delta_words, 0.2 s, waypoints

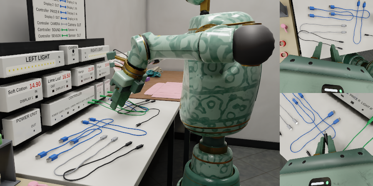R -120 306 1277, -43 86 -28, -56 -1 83, 11. L -69 223 841, -39 87 30, 59 -1 81, 28. Base. Camera 425, 0 22 98, 100 0 0

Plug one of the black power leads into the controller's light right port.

R left 16 up 1 away 9 cw 10 close 10 L right 0 B500500500
